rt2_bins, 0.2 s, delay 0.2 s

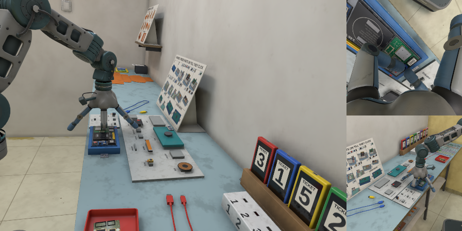R 511 -9 18, 2 -1 -100, 35 94 0, 5, tips 0 -12 127, 118 0 143, 0 12 127, -121 0 141. Camera 178 -834 389, 60 74 -31, 80 -60 11

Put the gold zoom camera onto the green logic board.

0 131 98 135 126 129 127 244 128 127 128 129 128 127 128 128 128 127 128 128
